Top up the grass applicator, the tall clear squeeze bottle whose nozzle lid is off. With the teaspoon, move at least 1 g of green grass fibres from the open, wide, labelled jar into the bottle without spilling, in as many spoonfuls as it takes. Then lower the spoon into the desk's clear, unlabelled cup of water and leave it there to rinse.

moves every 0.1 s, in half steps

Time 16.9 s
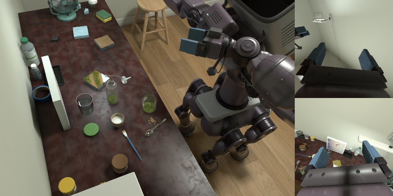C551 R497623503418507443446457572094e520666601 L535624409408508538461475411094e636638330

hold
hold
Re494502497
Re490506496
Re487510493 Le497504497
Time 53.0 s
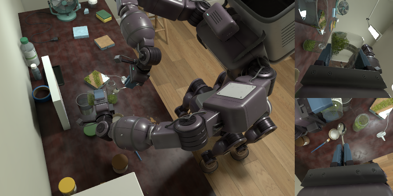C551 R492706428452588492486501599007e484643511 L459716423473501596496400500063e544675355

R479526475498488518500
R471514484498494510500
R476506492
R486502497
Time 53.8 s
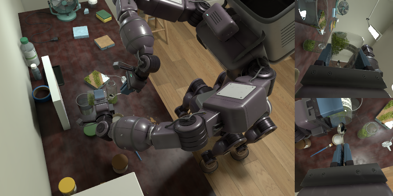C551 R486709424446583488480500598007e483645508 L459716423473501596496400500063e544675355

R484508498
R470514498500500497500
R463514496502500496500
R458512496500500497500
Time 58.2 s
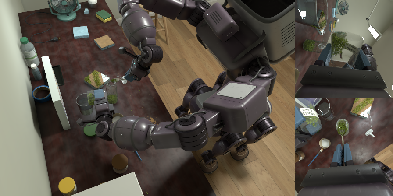C551 R490707442447585507513500599007e484641517 L459716423473501596496400500063e544674355

R493492501498500486500
R486488502496500476500
R483486502497500467500
R480484502494500462500
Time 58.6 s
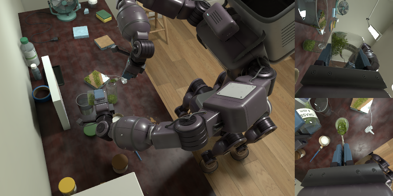C551 R488704443461592505513500599007e483642522 L459716423473501596496400500063e544674355

R479484504494500459500
R479482504494500462500e499506534
R479484504494500462500
R477486502494500462500
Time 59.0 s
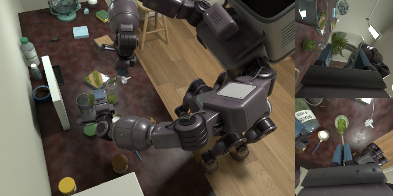C551 R483701443490600501513500599007e483644529 L459716423473501596496400500063e544674355

R476490504495500460500
R476492504495500463500
R477492502495500466500
R479494504494500467500
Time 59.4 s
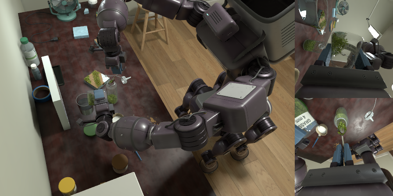C551 R478699444516599498513500599007e482649532 L459716423473501596496400500063e544675355

R479494504495500469500
R479498504496500470500
R482496501498500474500e496512493
R490498501
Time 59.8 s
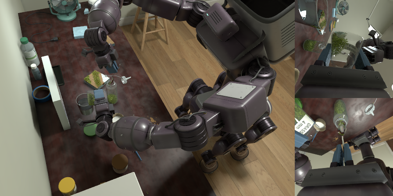C551 R474698444535594496513500599007e480654531 L459716423473501596496400500063e544675355

R500496500500500500500
R513498499502498517500
R523498498505500531500
R528500495506500538500
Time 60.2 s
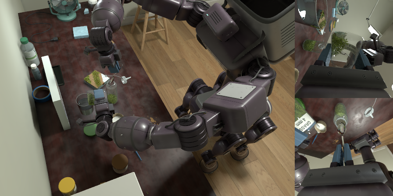C551 R477698444522598498513500599007e481651531 L459716423473501596496400500063e544674355

R527498496505500540500
R524496496505500540500
R521496493505498540500e509468489
R524500482503492538500e508470476
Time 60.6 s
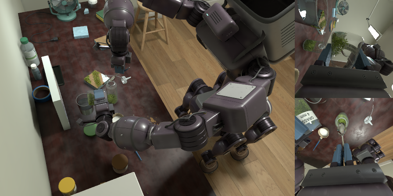C551 R481697443497600500512500599007e482645530 L459716423473501596496400500063e544675355

R526506472502488537500e506474466
R526512464499484534500
R525516460498480532500
R526520458498478532500
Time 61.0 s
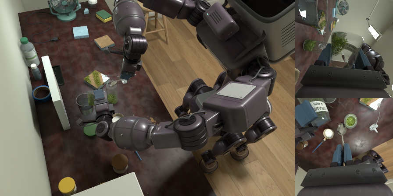C551 R487700436471596497499502600007e483642523 L459716423473501596496400500063e544675355

R525526457499478534500
R522532457499478534500
R518536458499478531500
R499532467499482525500
